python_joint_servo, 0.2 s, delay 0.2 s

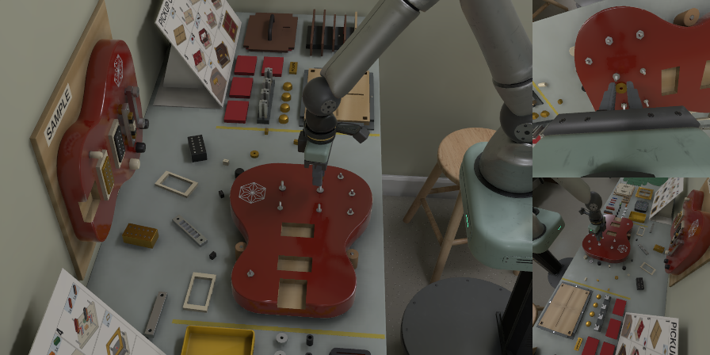R joints 14 24 27 118 -17 41 -148, 470 68 116, 0 0 -100, 13 99 -1, 19. Torso joints 506. Base. Camera 457 1173 1207, 8 -70 -70, -100 -10 -2
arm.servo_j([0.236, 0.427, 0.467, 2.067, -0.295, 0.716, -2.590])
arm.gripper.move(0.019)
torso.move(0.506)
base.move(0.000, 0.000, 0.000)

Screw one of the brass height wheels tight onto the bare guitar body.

arm.servo_j([0.168, 0.480, 0.519, 2.053, -0.358, 0.705, -2.812])
arm.gripper.move(0.000)
